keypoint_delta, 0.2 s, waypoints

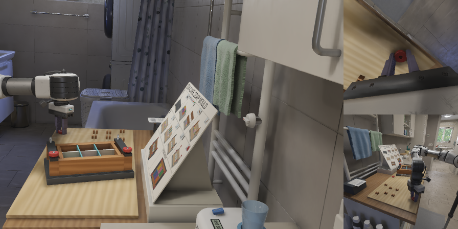R -448 526 1620, 1 100 0, -84 1 54, 27. Camera 552, 2 25 97, 100 -7 0

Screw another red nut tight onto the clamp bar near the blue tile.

R500496500478501514523501485
